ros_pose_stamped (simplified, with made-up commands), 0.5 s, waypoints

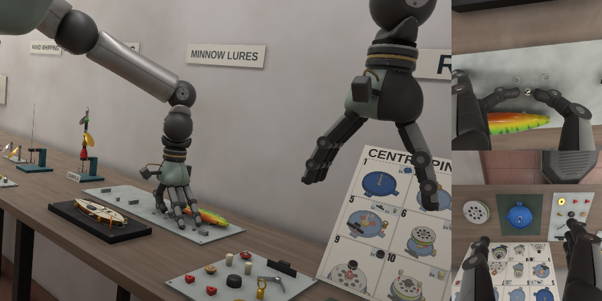R 375 -454 238, 0 0 -100, 0 100 0, 126, tips 0 -75 145, 23 74 147, 0 74 147, -23 74 147. L 587 71 7, 0 0 -100, 25 97 0, 20, tips 0 20 129, 23 -98 133, 0 -18 131, -23 -103 129. Base. Camera -149 -572 324, 83 55 -13, 56 -82 13
right_pose: {position: {x: 0.3746, y: -0.4535, z: 0.2384}, orientation: {x: 0.000, y: -1.000, z: -0.001, w: 0.001}}
right_gripper: {position: 0.1261}
right_thumb: {thumb_x: 0.0000, thumb_y: -0.0753, thumb_z: 0.1451}
right_index: {index_x: 0.0230, index_y: 0.0736, index_z: 0.1467}
right_middle: {middle_x: 0.0000, middle_y: 0.0736, middle_z: 0.1467}
right_ring: {ring_x: -0.0230, ring_y: 0.0736, ring_z: 0.1467}
left_pose: {position: {x: 0.5873, y: 0.0713, z: 0.0070}, orientation: {x: -0.126, y: -0.992, z: 0.001, w: 0.002}}
left_gripper: {position: 0.0196}
left_thumb: {thumb_x: 0.0000, thumb_y: 0.0197, thumb_z: 0.1288}
left_index: {index_x: 0.0230, index_y: -0.0983, index_z: 0.1330}
left_middle: {middle_x: 0.0000, middle_y: -0.0176, middle_z: 0.1309}
left_ring: {ring_x: -0.0230, ring_y: -0.1025, ring_z: 0.1291}
base: {forward: 0.0000, left: 0.0000, turn_left: 0.000}

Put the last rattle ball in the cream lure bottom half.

right_pose: {position: {x: 0.3750, y: -0.4534, z: 0.2383}, orientation: {x: 0.000, y: -1.000, z: -0.001, w: 0.001}}
left_pose: {position: {x: 0.5873, y: 0.0713, z: 0.0050}, orientation: {x: -0.127, y: -0.992, z: -0.001, w: -0.001}}
left_gripper: {position: 0.0068}
left_thumb: {thumb_x: 0.0000, thumb_y: 0.0137, thumb_z: 0.1288}
left_index: {index_x: 0.0230, index_y: -0.1025, index_z: 0.1292}
left_middle: {middle_x: 0.0000, middle_y: -0.0099, middle_z: 0.1308}
left_ring: {ring_x: -0.0230, ring_y: -0.1026, ring_z: 0.1289}
base: {forward: 0.0000, left: -0.0001, turn_left: 0.000}
